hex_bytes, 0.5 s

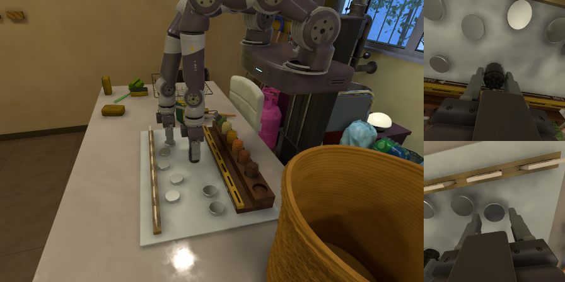R -166 535 860, 0 100 0, -24 0 97, 59. L -48 500 703, 0 100 0, -24 0 97, 45. Base. Camera 582, 2 54 84, 100 -3 0

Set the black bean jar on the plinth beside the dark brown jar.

8048008028008008006045354B24A28008008009F9800800800
